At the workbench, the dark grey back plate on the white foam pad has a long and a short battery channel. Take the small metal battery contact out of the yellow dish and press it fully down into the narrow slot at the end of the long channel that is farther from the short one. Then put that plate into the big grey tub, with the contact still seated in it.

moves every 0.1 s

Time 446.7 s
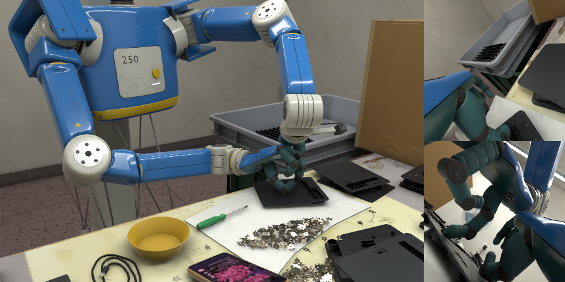C519 R544588436562545436538411474010t519527605i518562608m506543574e427577443 L547595466508599506511505401036t515491615i515416616m506466576e537507506

Rt500494500 L502499501
Rt499495500
Rt500495501 L502500501
Rt500494501
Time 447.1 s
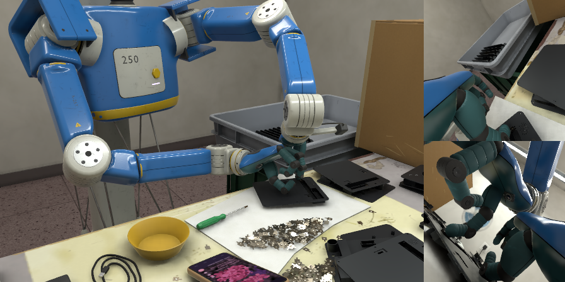C519 R544588436562545436538411474010t518528604i518562608m506543574e427577443 L547595466508599506511506401036t515492615i515416616m506466576e537507506

hold
Rt500494501
hold
Rt499492503
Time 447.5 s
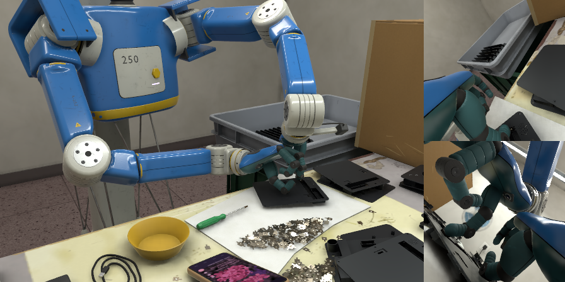C519 R544588436562545436538411474010t519527604i518562608m506543574e427577443 L548595466508599506511506401036t515492615i515416616m506466576e537507507

Rt500494501
hold
Rt499493501
Rt499492502
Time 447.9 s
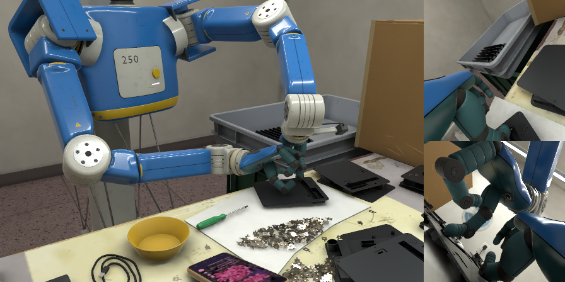C519 R544588436562545436538411474011t519527605i518562608m506543574e427577443 L548595466508599506511506401036t515492615i515416616m506466576e537507507

Rt499495501
hold
hold
Rt500494501
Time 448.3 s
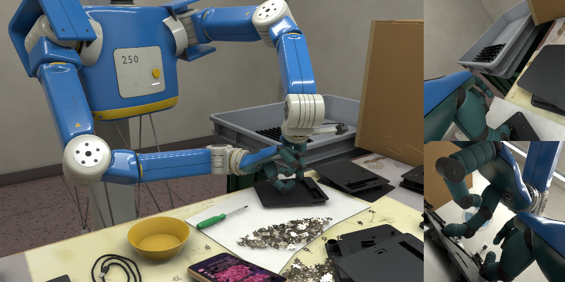C519 R544588436562545436538411474010t519528604i518562608m506543574e427577443 L548595466508599506511506401036t515492615i515416616m506466576e537507507

Rt499493501
Rt500494501
hold
Rt500494502
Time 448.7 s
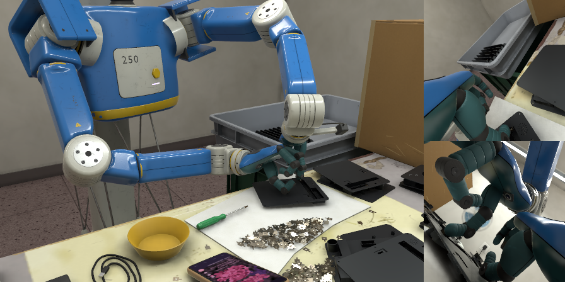C519 R544588436562545436538411474010t519527604i518562608m506543574e427577443 L548595466508599506511506401036t515492615i515416616m506466576e537507507

Rt500493502
Rt499492503
Rt499494501
Rt499495501
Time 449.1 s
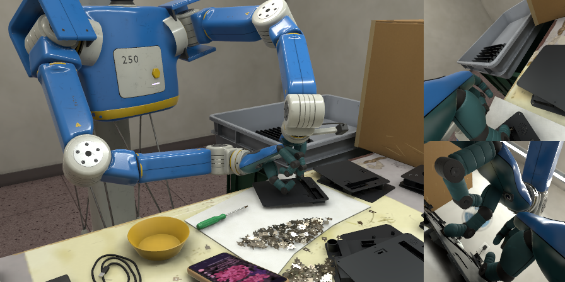C519 R544588436562545436538411474011t519527605i518562608m506543574e427577443 L548595467508599506511506401036t515491615i515416616m506466576e537507507

hold
Rt500494500
Rt499494501
Rt499492502
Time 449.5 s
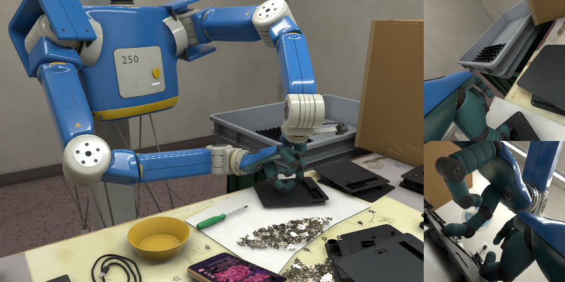C519 R544588436562545436538411474010t519528604i518562608m506543574e427577443 L548595466508599506511506401036t515491615i515416616m506466576e537507507

Rt500494501
Rt500494501
Rt500494502
Rt500493501
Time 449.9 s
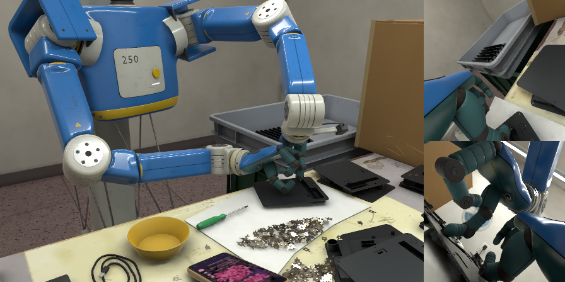C519 R544588436562545436538411474011t519527605i518562608m506543574e427577443 L548595467508599506511506401036t515491615i515416616m506466576e537507507

Rt499492502 L500499500
Rt500494500 L501499500
Rt500495501
L501499501
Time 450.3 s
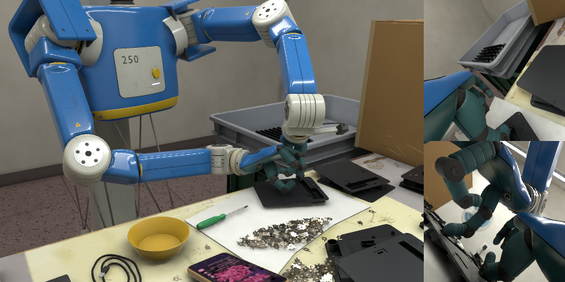C519 R544588436562545436538411474011t519527605i518562608m506543574e427577443 L548594466508599507511506401035t515491615i515416616m506466576e537507507

hold
Rt500494501 L501499501
L501499500
Rt500493501
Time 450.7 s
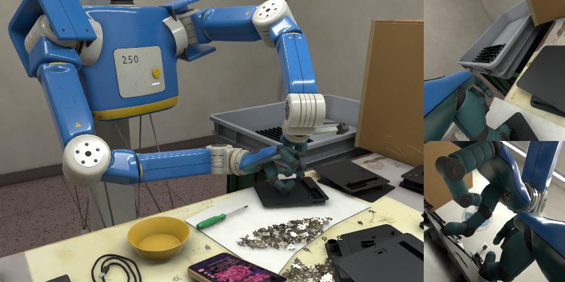C519 R544588436562545436538411474010t519527605i518562608m506543574e427577443 L548594467508599506511506401035t515491615i515416616m506466576e538507507

Rt500494501
hold
hold
Rt499493502
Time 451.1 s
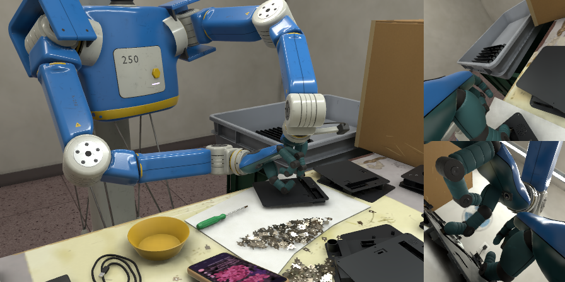C519 R544588436562545436538411474010t519527604i518562608m506543574e427577443 L548594466508599507511506401035t515491615i515416616m506466576e538507507

Rt499492503
Rt499495501
hold
hold
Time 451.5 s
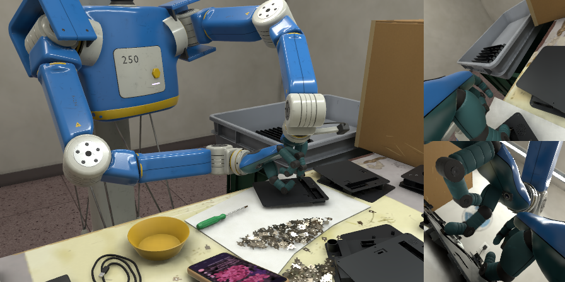C519 R544588436562545436538411474010t519527605i518562608m506543574e427577443 L548594466508599506511506401035t515491615i515416616m506466576e538507507

Rt500494501
Rt499492502
hold
Rt500494501
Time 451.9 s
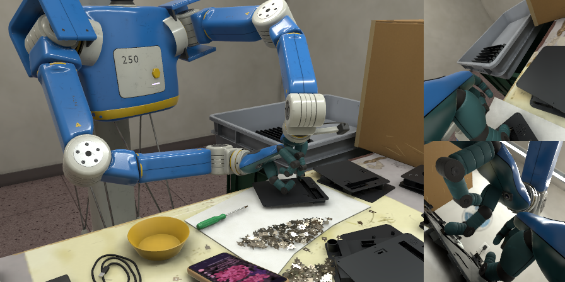C519 R544588436562545436538411474011t518527605i518562608m506543574e427577443 L548594466508599506511506401035t515491615i515416616m506466576e538507507

Rt500495501
hold
hold
hold
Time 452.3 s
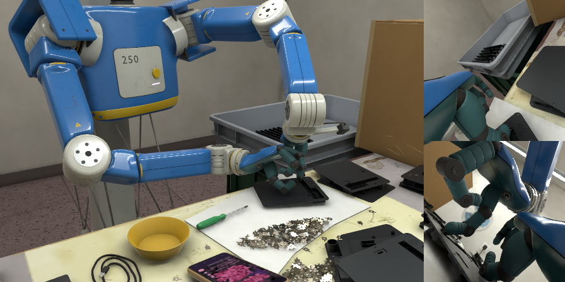C519 R544588436562545436538411474010t519528605i518562608m506543574e427577443 L548594466508599506511506401035t515491615i515416616m506466576e537507507

Rt499492502
Rt499494501
hold
Rt499493501
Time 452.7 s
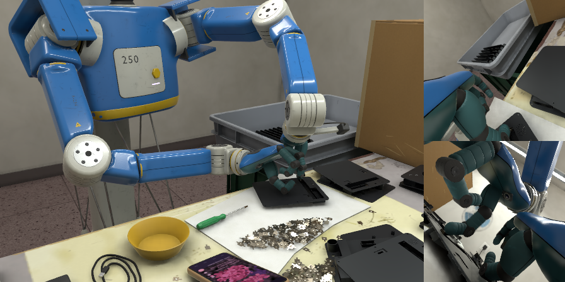C519 R544588436562545436538411474011t518527605i518562608m506543574e427577443 L548594466508599506511506401035t515491615i515416616m506466576e538507507

Rt499492502
Rt500495500
Rt500495501
L500499500
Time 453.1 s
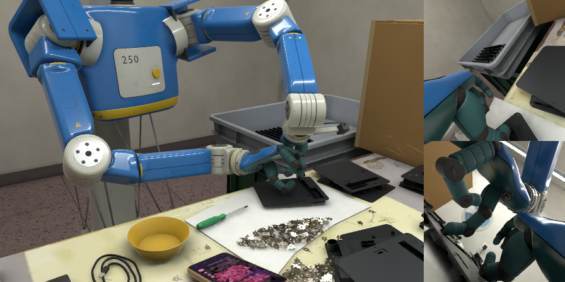C519 R544588436562545436538411474010t518527605i518562608m506543574e427577443 L548594466508599506511506401035t515491615i515416616m506466576e537507507

Rt500494501 L500498500
Rt499493501 L499498499
R499503499t500494500 L498495500
R499501499498500499500 L497491501
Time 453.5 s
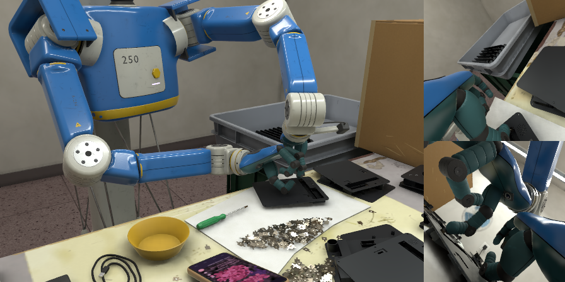C519 R544588436562545436538411474011t518527604i518562608m506543574e427577442 L548594466508599507511506401035t515491615i515416616m506466576e537507507

R499500500t500494502 L497488501
R499498501497500499500t500493502 L497489501
R499497501t500493503 L498492501
R499497501497500499500t500496500
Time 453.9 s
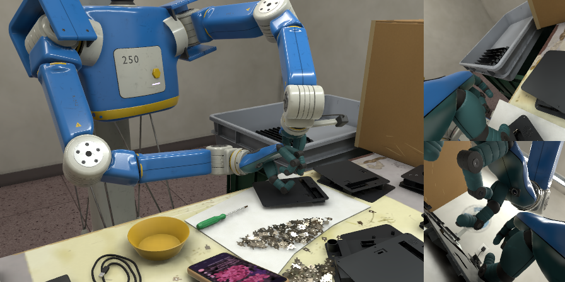C519 R544587436562543435538410476013t519525605i518562608m506543574e427577442 L547590467508599506511506401035t515491615i515416616m506466576e538503508

R498497501498500498500t500497500 L499498501
R498496501498500498500t500497500
Rt499496502
hold
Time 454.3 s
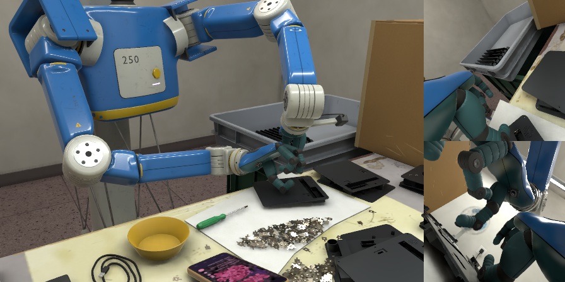C519 R543586436563541434536409479016t519521606i518562608m506543574e427577442 L547590467508599507511506401035t515491615i515416616m506466576e538503508

Rt499500500
Rt500501499
hold
hold
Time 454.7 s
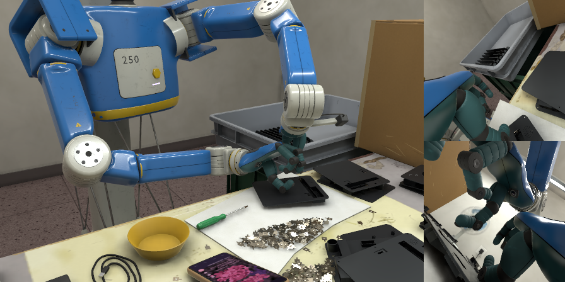C519 R543586436563541433536409479016t518522606i518562608m506543574e427577442 L547590467508599507511506401035t515491615i515416616m506466576e538503508

hold
Rt500499500 L499498501
hold
hold
